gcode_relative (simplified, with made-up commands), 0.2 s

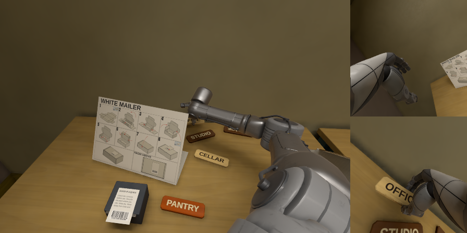R 632 -650 67, 0 0 -100, 79 -62 0, 46, tips 13 19 134, 26 81 135, 7 82 135, -11 46 60. L 521 330 468, 52 -45 -73, -56 47 -69, 75, tips 11 -6 134, 25 -96 135, 7 -96 135, -11 -97 131. Base. Head -42 36. Camera 119 -59 653, 60 -54 -59, -67 -74 0

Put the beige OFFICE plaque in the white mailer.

T1 G91 G1 X-12.9 Y-10.4 Z19.5 A0.0 B0.0 C0.0 S31.3
T2 G91 G1 X0.0 Y0.0 Z0.0 A0.0 B0.0 C0.0 S74.7
